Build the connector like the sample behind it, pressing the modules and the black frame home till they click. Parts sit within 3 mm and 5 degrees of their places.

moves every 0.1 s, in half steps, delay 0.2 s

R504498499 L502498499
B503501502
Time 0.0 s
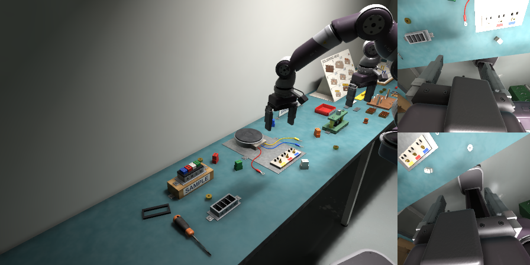C530 R666627525499600500592501538094e719532501 L575633491500600499593500538094e627535467

R502498499 B512504509
L503498500 B524507518
B535510525
B545514532
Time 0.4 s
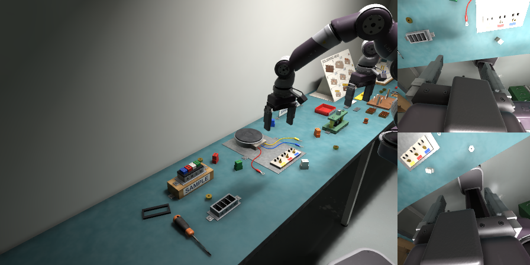C530 R661627527499600500591501541094e714532505 L572633490500600500592500540094e623535468

B552517538
B556518541
B558519543
B558520543
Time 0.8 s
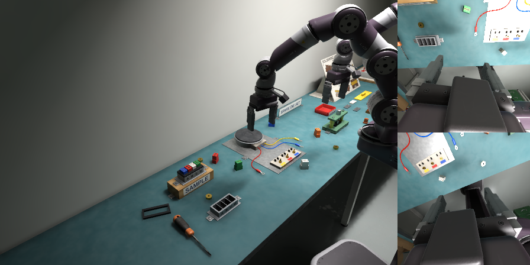C530 R637627539499600500586501550094e693532522 L553633492500600499587500550094e607535475

B556519542
B550516537
B544514533
B535511526
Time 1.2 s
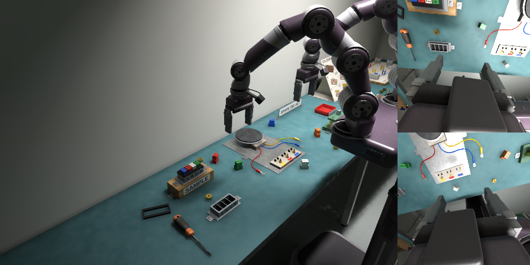C530 R609627548500600500579500561094e667532537 L531634491501600499580500561094e587535480

B524507517
B512504509
hold
hold
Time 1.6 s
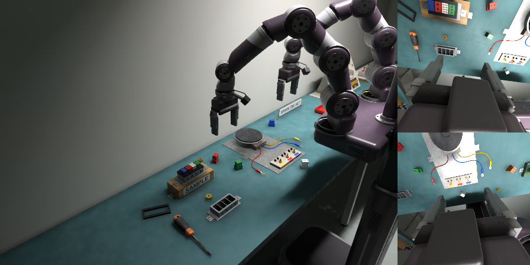C530 R596627550500600499576501565094e656532543 L522633489501600499576500565094e579535482

hold
hold
hold
hold
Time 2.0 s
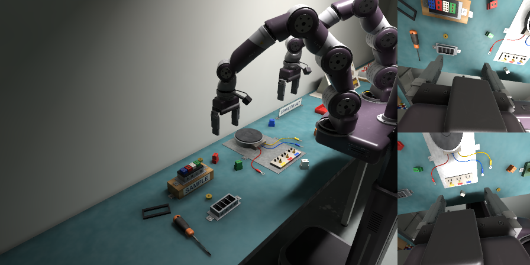C530 R597627550499600500576501565094e655532543 L523633488500600500576500565094e579535482

hold
hold
R506496523500506500460 L502496522500496500460
R507496552500512500500 L497498549500492500500
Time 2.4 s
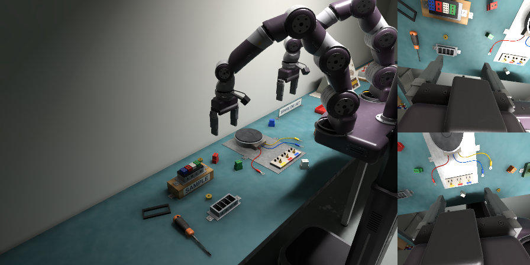C530 R597627550499600500576501565094e655532543 L522633489500600500576500565094e579535482

R507502577500518500500 L491508576500490500500
R509508592500522500500 L489520590500488500500
R510516602500524500500 L489536593501486502500
R511522603503526500500 L491550589501484502500
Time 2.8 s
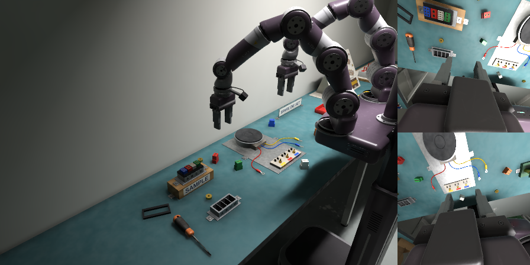C530 R598628565500600499583501555054e655533550 L520635503501600499571500571054e575538489

R511530600503526500500 L492564577501484502500
R511538598503526500500 L493576569503484500500
R512548595503526500500 L493586560503484500500
R509558589503526500500 L496590548501484502500
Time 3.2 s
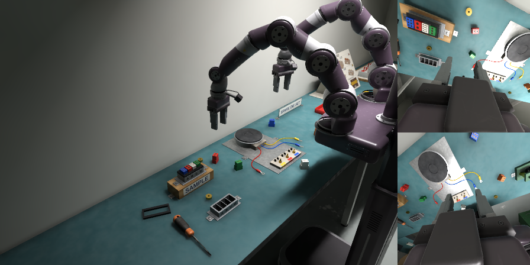C530 R600635588500600499593501537054e651538561 L518649521501600499562500579054e568549500

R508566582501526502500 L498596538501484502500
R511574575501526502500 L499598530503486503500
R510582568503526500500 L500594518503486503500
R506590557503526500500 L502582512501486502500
